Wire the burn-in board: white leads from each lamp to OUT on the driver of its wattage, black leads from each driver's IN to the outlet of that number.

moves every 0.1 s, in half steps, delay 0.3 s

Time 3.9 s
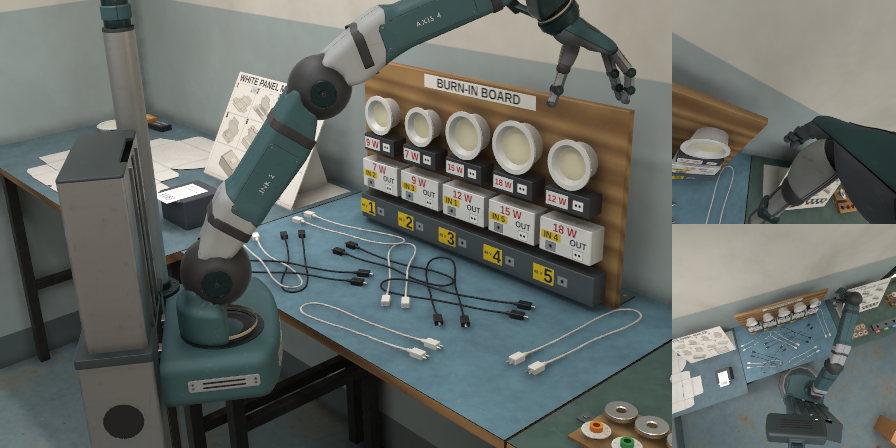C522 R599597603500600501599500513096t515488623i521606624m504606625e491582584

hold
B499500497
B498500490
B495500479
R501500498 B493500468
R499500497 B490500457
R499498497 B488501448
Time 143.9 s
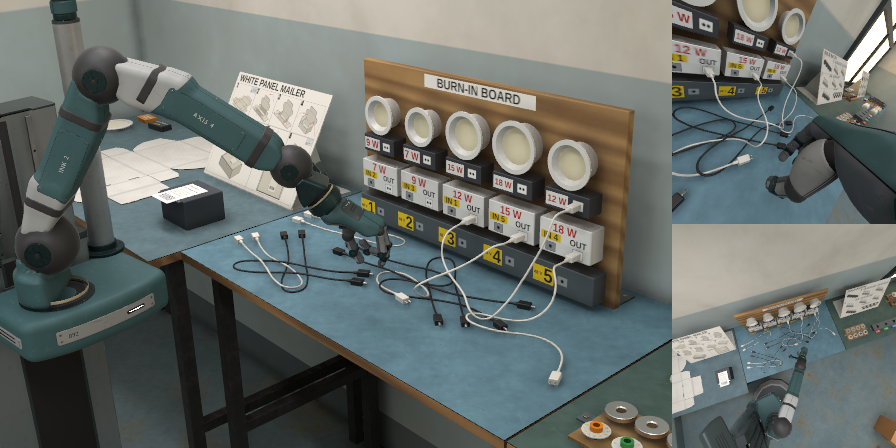C522 R510674625511596525592500461014t515526624i515568625m506543574e398582625

B566500499
B569500499
B572500499
B573500499
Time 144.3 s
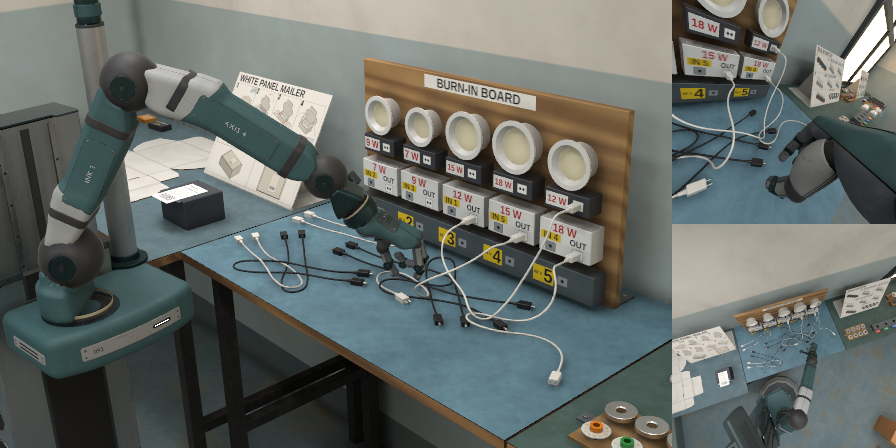C522 R526674608511596525592500461014t515526624i515568625m506543574e413582609

B573500499
B571500499
B567500499
B563500499
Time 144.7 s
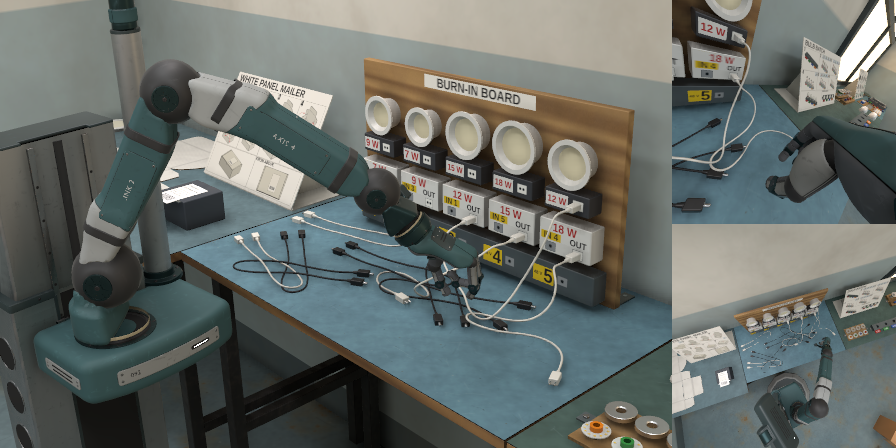C522 R547674587511596525592500461014t515526624i515568625m506543574e434582589

B557500499
B550500500
B542500500
B533500500
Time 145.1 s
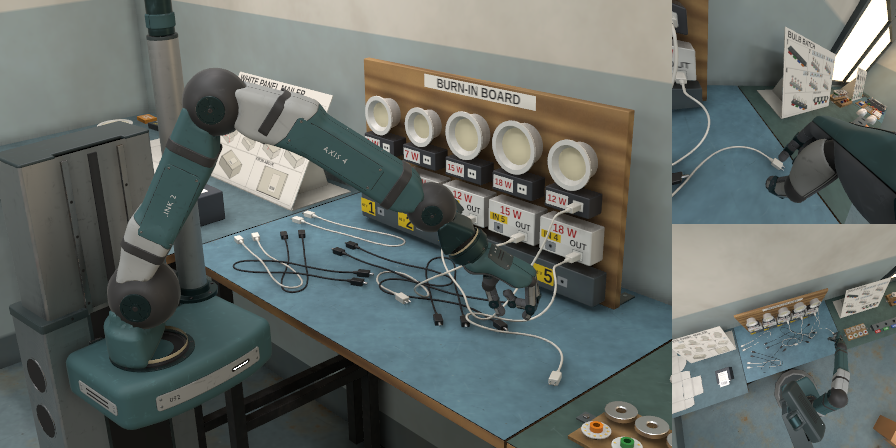C522 R566674567511596525592500460014t515526624i515568625m506543574e453582569

B523500499
B513500500
hold
hold
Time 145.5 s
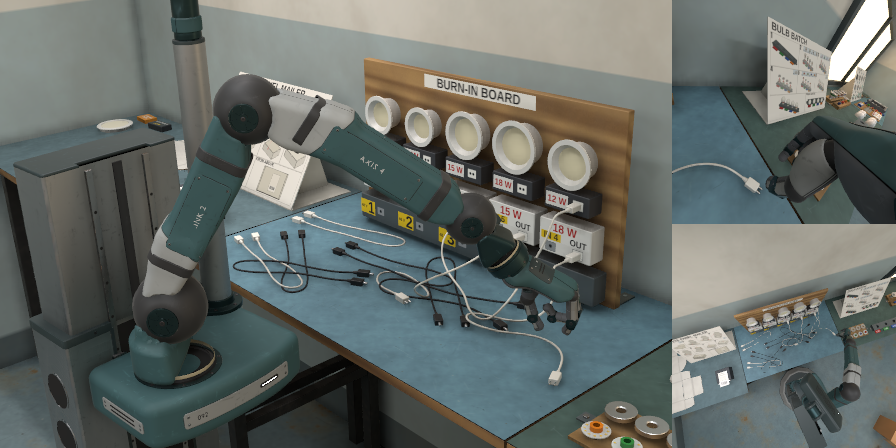C522 R578674555511596525592500460014t515526624i515568625m506543574e466582556

hold
hold
hold
hold
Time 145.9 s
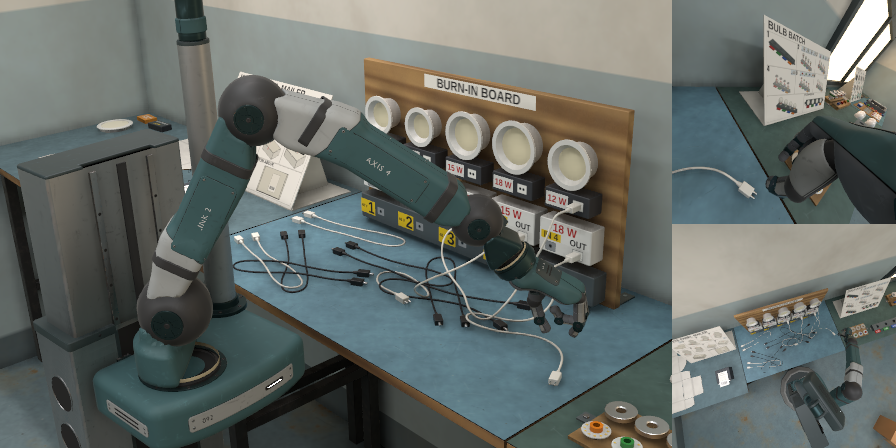C522 R579674554511596525592500460014t515526624i515568625m506543574e468582553

R497538509500498500500
R496572518
R497562514500498500500
hold
hold
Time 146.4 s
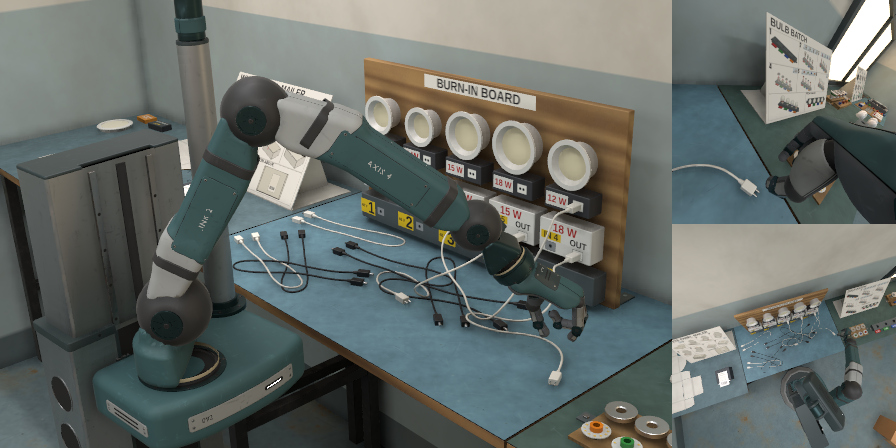C522 R578679555511596525592500461014t515526624i515568625m506543574e469583553

hold
hold
hold
hold
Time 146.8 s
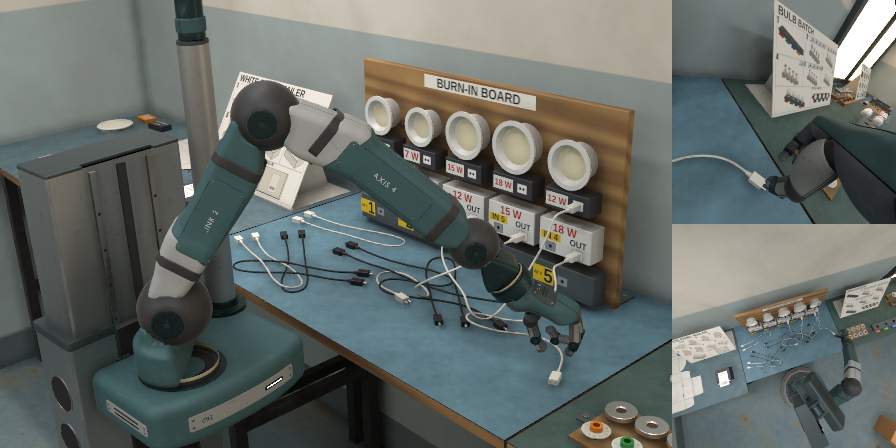C522 R578684556511596525592500462014t515526624i515568625m506543574e472584554

R505526510500498500500
R508550520500496500500
R508558520500496500500
R505550515
R501542509500498500500
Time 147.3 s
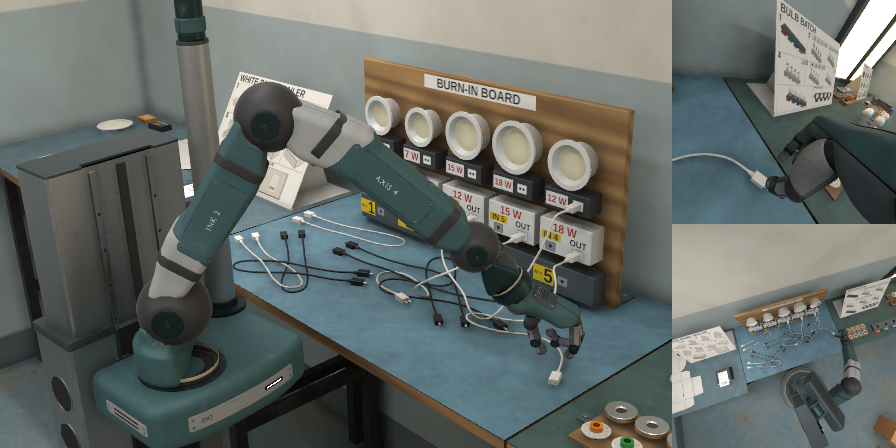C522 R579688558511596526593500463014t515526624i515568625m506543574e473585554

R502534505
R501520503
hold
hold
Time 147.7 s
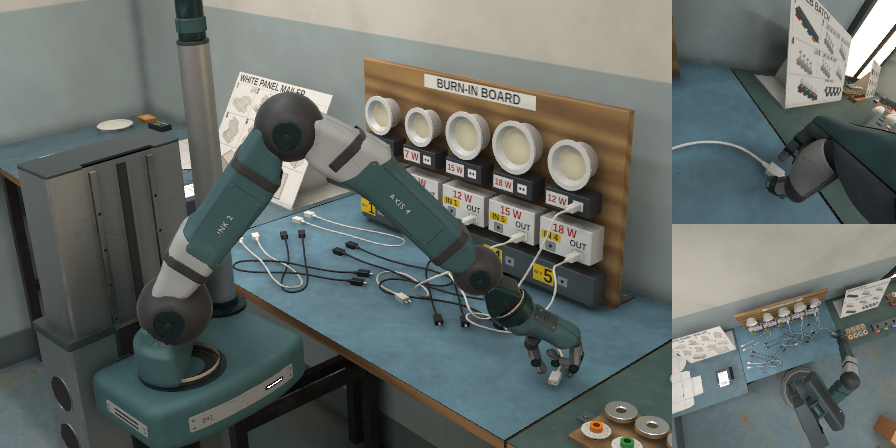C522 R580698560510596526593500464014t515526624i515568625m506543574e480589555

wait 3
Rt500499501
Rt501499501
hold
hold
Rt500505500i500495500
hold
Rt500506500i500495500
Rt500506500i501495500
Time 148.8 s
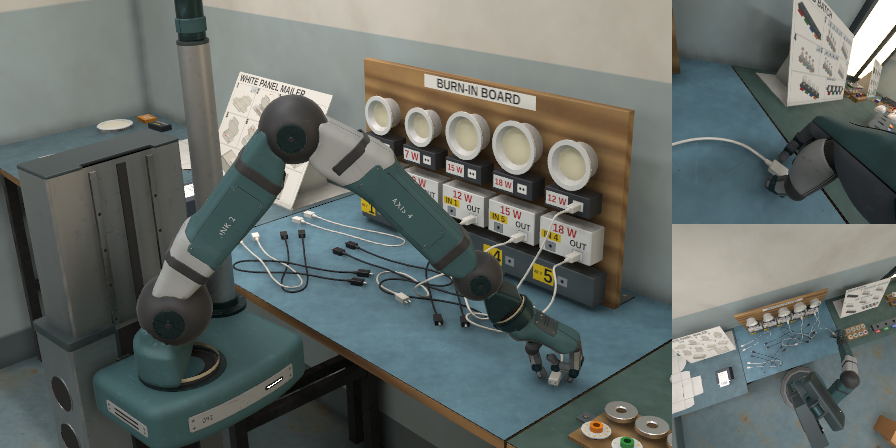C522 R580699560510596526593500465014t515527625i515568625m506543574e481590555

Rt500506499i501495500
Rt500506499i501495500
Rt500503499i500498499
Rt500507498i500494498m500500499
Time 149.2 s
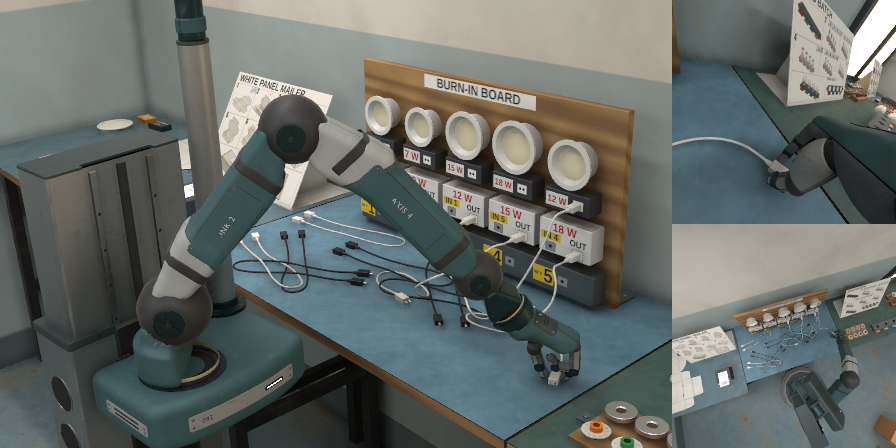C522 R580699561510596526593500465006t516532625i516562626m506543574e481590555

Rt500512496i501490496m500500497
Rt501513496i502488496
R499498497t500509498i501492498m500500497
R492484493t500505499i501495499m500500497
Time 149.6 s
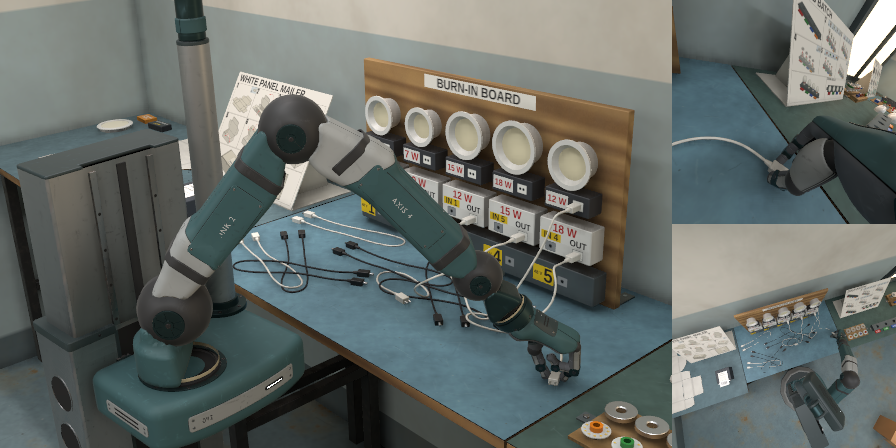C522 R580699561510596526593500464004t516533625i516561625m506544574e481590555

R485468488500502500500m500500497
R481456487500504500500m500500497
R481460487m500500497
R488474491
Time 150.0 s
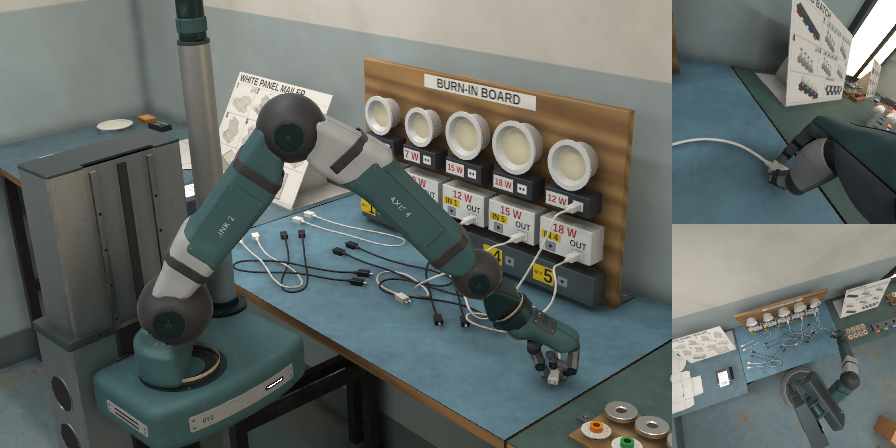C522 R579698560510596525593500464003t515534625i516561626m506544571e480589555

hold
hold
hold
hold
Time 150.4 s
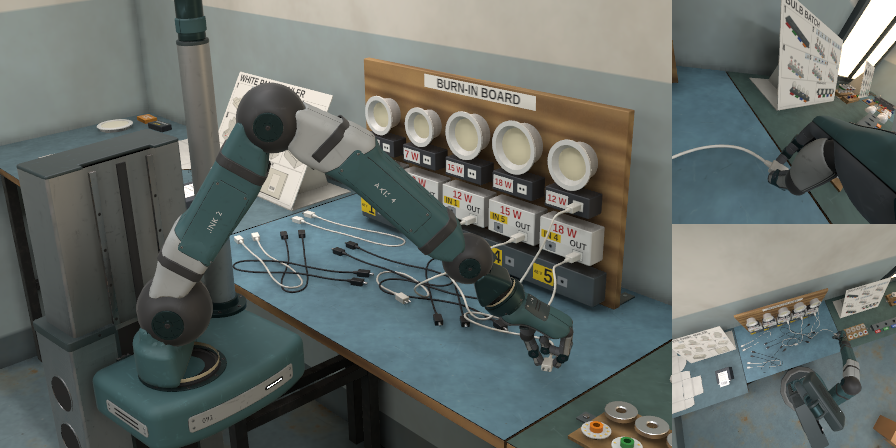C522 R576690557510596525593500463004t515534625i516561626m506544567e474585554

R459502508477470504500
R417506516455440507500
R405512514450432507500
R423524508459444506500t501506498
R455536496476468506500t501507498i500493498m500500499
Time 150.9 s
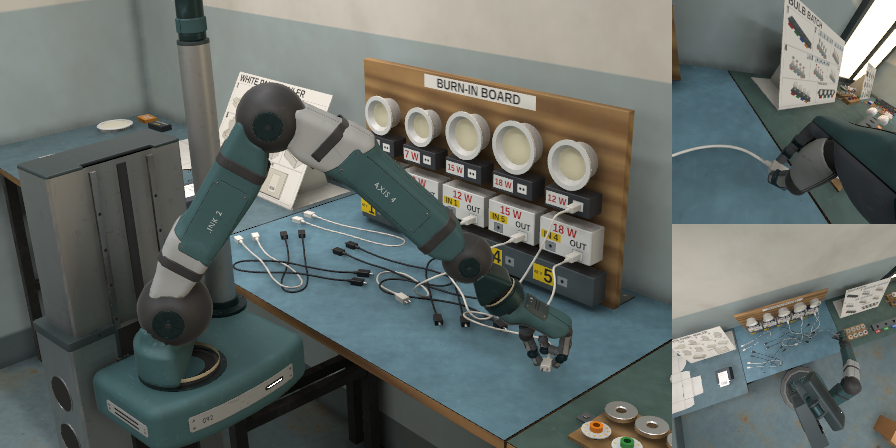C522 R576691557510597524593500464003t515534625i516561626m506544567e473584554

R483536487490490503500t501506498i500494498m500501498
R499526487t501505499i501495499m500500499
hold
Rm500500501
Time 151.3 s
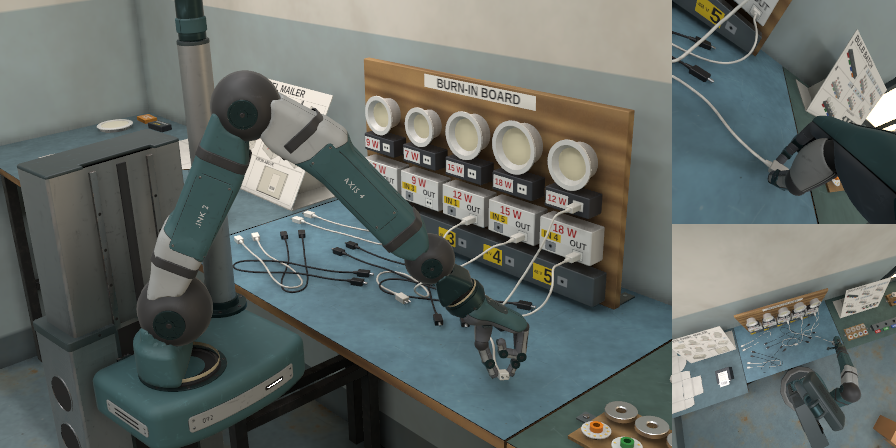C522 R558695558501600495600499507003t515534625i516561626m506544567e466581555

Ri500495498m500500501
hold
hold
hold
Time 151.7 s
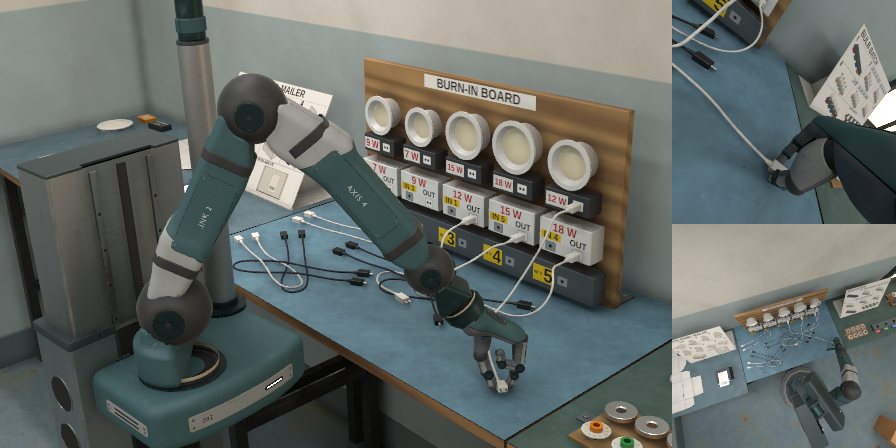C522 R557699556501600493600500508004t516534625i516561626m506544566e468582555

R500502500
hold
hold
hold
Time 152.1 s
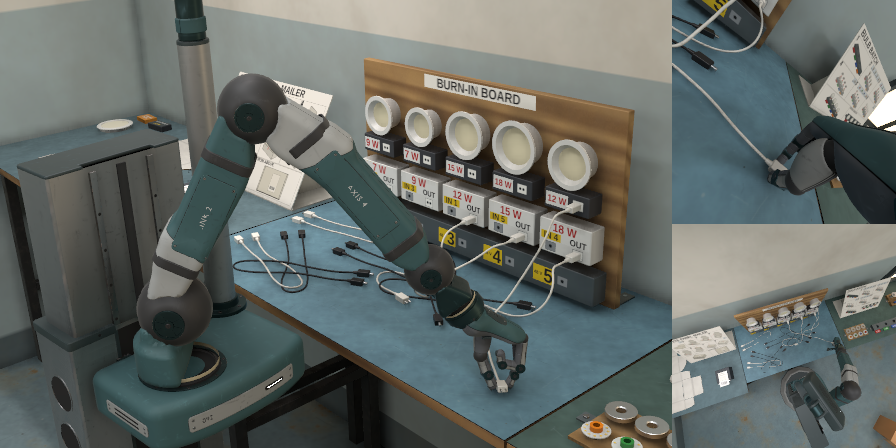C522 R557699556501600493600500508004t516534625i515561625m506544566e468582555

Rt500503499i500498499
Rt500499500i500499500
Rt500498500i500502500
Rt500496500i500504500
Rt500492500i500507500m500500502
